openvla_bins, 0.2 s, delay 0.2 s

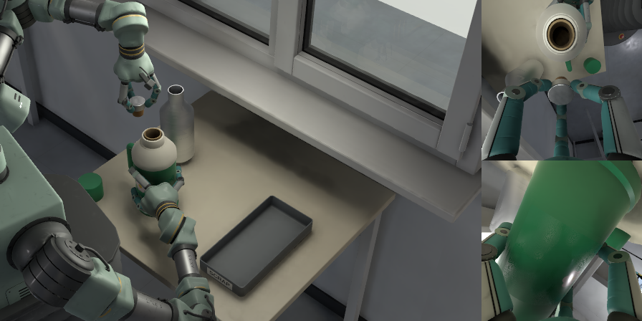R -242 46 1994, -40 -50 77, -92 26 -30, 102, tips 0 -83 143, 30 37 148, -31 34 147. L -259 -145 1916, -2 73 69, -48 59 -65, 35, tips 0 25 146, 23 -13 146, -22 -13 147. Base. Camera 1509, 3 -72 -69

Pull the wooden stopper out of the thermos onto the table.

128 128 128 128 128 128 156 128 128 128 128 128 128 128 128 128 118 140 159 128 121 121 36 128 128 128 128 128 128 128 128 128 128 128 128
